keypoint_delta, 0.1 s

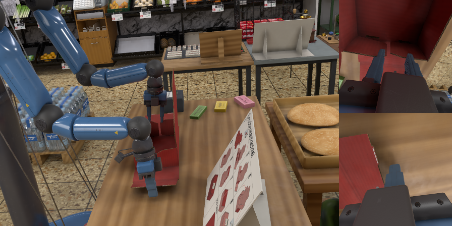R -123 710 976, 8 99 -14, -3 -13 -99, 0. L -123 652 1421, -10 100 0, -99 -10 2, 43. Base. Camera 1538, -4 41 91, 100 10 0

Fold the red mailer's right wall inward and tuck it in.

R501505502501501505501499496 L501508500496499500505501500
